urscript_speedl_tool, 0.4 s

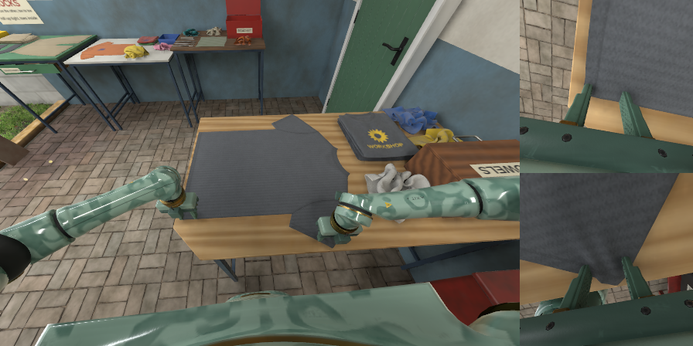R 227 588 186, 0 100 0, 100 0 5, 43. L -259 588 263, -1 100 -1, 100 1 6, 39. Base. Head -5 52. Camera 1402, 0 79 62, 100 0 0

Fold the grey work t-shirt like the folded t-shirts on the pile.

speedl(in_tool([0.001, -0.001, 0.000, -0.01, 0.00, 0.00]), a=5) # right
rq_move(189) # right
speedl(in_tool([0.001, 0.012, 0.000, 0.00, 0.01, 0.00]), a=5) # left
rq_move(195) # left
set_base([0.000, 0.000, 0.000])
set_head([0.00, 0.00])
